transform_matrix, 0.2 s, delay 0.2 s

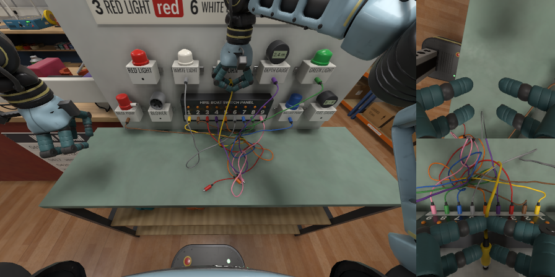R 542 -72 274, 2 0 -100, -2 100 0, 0, tips 19 -5 109, 19 7 110, -19 11 108, -19 -11 108. L 362 328 221, 0 0 -100, 96 27 0, 25, tips 19 21 109, 19 -21 109, -19 -21 109, -19 21 109. Base. Head 0 48. Camera 132 2 502, 67 0 -75, 0 -100 0
right matrix: -1.000 -0.018 0.020 0.542 -0.018 1.000 0.002 -0.072 -0.020 0.002 -1.000 0.274; gripper: 0.000; thumb: 0.019 -0.005 0.109; index: 0.019 0.007 0.110; middle: -0.019 0.011 0.108; ring: -0.019 -0.011 0.108
left matrix: -0.268 0.963 0.000 0.362 0.963 0.268 -0.002 0.328 -0.002 -0.001 -1.000 0.221; gripper: 0.025; thumb: 0.019 0.021 0.109; index: 0.019 -0.021 0.109; middle: -0.019 -0.021 0.109; ring: -0.019 0.021 0.109
base: 0.000 0.000 0.000
head: -0.001 0.838

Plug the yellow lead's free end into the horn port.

right matrix: -1.000 -0.019 0.022 0.545 -0.019 1.000 0.002 -0.072 -0.022 0.002 -1.000 0.273; thumb: 0.019 0.004 0.102; index: 0.019 -0.006 0.099; middle: -0.019 0.000 0.100; ring: -0.019 0.000 0.100
left matrix: -0.269 0.963 -0.001 0.362 0.963 0.269 -0.002 0.328 -0.002 -0.001 -1.000 0.221; gripper: 0.026; thumb: 0.019 0.022 0.109
head: -0.003 0.837
